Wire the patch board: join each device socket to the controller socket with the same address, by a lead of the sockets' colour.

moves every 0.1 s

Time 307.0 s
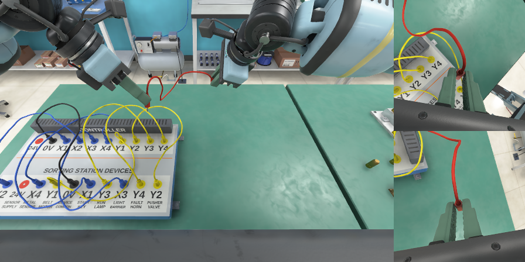C551 R510573348466583544511457590011e599535294 L470566319548587511555480419012e379539278 E500551

R487489479494513513500 L469497519507506496500
R488489480494513513500 L470498519507506495500
R488489480494513513500 L470497519508505495500
R488489480494513513500 L470497519508505495500
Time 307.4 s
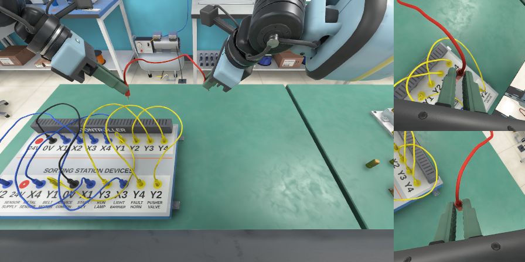C551 R504568339459580544536470588011e600535293 L456564327555582517546486412012e372543270 E500551

R488488480494513513500 L470497519508505495500
R488489480494512513500e501498499 L470497519507505495500
R488489481495512513500e501497499 L471497518507505496500
R489490483495511512500 L474497516507505496500
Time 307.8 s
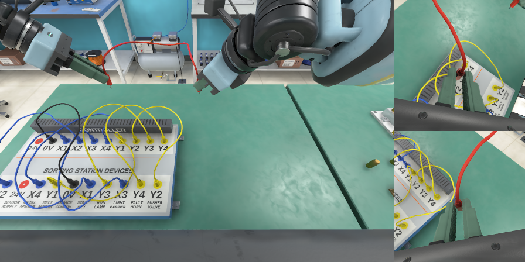C551 R499563331452575546557486581011e601534293 L443563335562575521539493408012e368546264 E500551

R493493487496508508500 L481498511505503497500
R495495492497505505500 L488498508503502498500
R498497497499503503500 L495500504
R500500499
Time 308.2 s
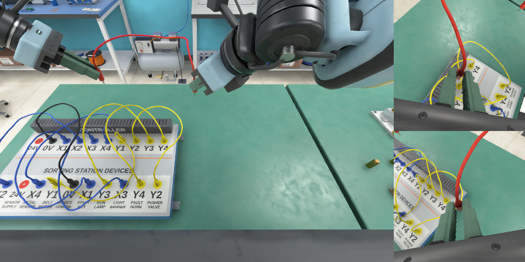C551 R498561328450573547563493577011e601534293 L439563338565573522536496407012e367548263 E500551

L500500500
hold
hold
hold
hold
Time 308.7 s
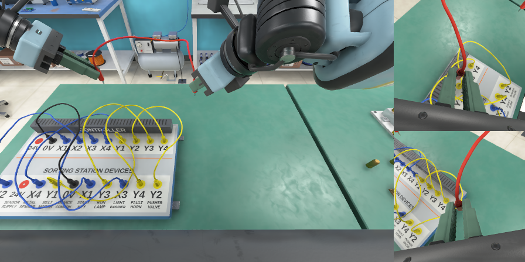C551 R498561327450573547563493577011e601534293 L439562338565573522536496407012e367548263 E500551

B499502500
B498505500
B497509500
B496513500
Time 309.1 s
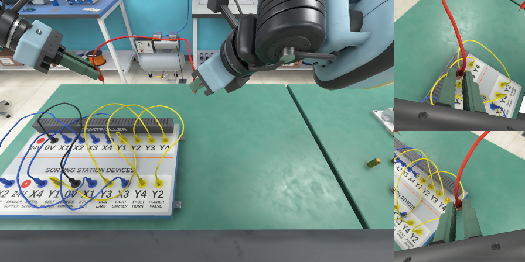C551 R498561328450573547563493577011e601534293 L439562338565573522536496407012e366548263 E500551

B495516500
B494519500
B493522499
B492525499
